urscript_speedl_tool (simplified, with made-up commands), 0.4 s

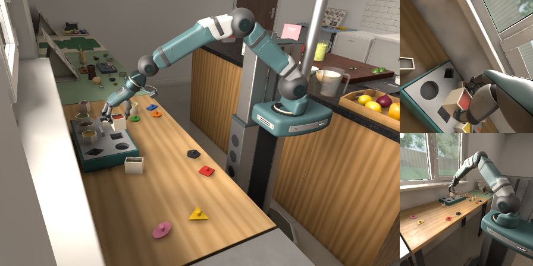R -286 498 990, -14 96 23, -87 -1 -49, 41, tips 15 19 124, 24 74 126, 6 74 125. Base. Camera 643, 3 48 88, 100 -5 0

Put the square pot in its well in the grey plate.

speedl(in_tool([-0.025, 0.009, 0.109, 0.00, 0.00, 0.07]), a=5)
rq_move(186)
set_thumb([0.000, 0.000, 0.000])
set_index([0.000, 0.000, 0.000])
set_middle([0.000, 0.000, 0.000])
set_base([0.000, 0.000, 0.000])
